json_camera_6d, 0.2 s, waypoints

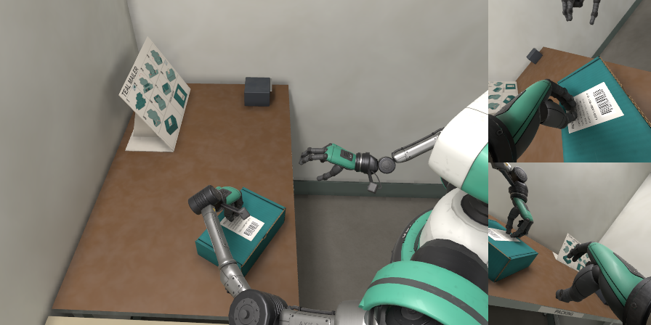R 215 21 1227, -68 36 64, -68 -64 -35, 73, tips 15 3 124, 24 90 125, 7 91 125, -10 40 66, -22 39 59. L -34 158 1167, 4 68 74, -43 68 -60, 7, tips 15 -36 125, 24 -58 125, 6 -58 125, -10 -40 66, -21 -39 60. Base. Camera 1028, -2 -71 -71
{"right": {"position": [0.215, 0.021, 1.227], "rotation": [-0.283, 0.674, -0.682, -0.680, -0.643, -0.353], "gripper": 0.073, "thumb": [0.015, 0.003, 0.124], "index": [0.024, 0.090, 0.125], "middle": [0.007, 0.091, 0.125], "ring": [-0.010, 0.040, 0.066], "little": [-0.022, 0.039, 0.059]}, "left": {"position": [-0.034, 0.158, 1.167], "rotation": [0.903, 0.293, -0.315, -0.429, 0.677, -0.598], "gripper": 0.007, "thumb": [0.015, -0.036, 0.125], "index": [0.024, -0.058, 0.125], "middle": [0.006, -0.058, 0.125], "ring": [-0.010, -0.040, 0.066], "little": [-0.021, -0.039, 0.060]}, "base": [0.000, 0.000, 0.000]}

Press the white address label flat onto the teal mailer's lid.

{"right": {"position": [0.214, 0.021, 1.228], "rotation": [-0.284, 0.674, -0.682, -0.681, -0.643, -0.351], "gripper": 0.073, "thumb": [0.015, 0.003, 0.124], "index": [0.024, 0.090, 0.125], "middle": [0.007, 0.091, 0.125], "ring": [-0.010, 0.041, 0.066], "little": [-0.021, 0.039, 0.058]}, "left": {"position": [-0.034, 0.162, 1.171], "rotation": [0.903, 0.291, -0.317, -0.429, 0.676, -0.599], "gripper": 0.008, "thumb": [0.015, -0.036, 0.124], "index": [0.024, -0.058, 0.125], "middle": [0.006, -0.058, 0.125], "ring": [-0.010, -0.040, 0.067], "little": [-0.021, -0.039, 0.059]}, "base": [0.000, 0.000, -0.001]}
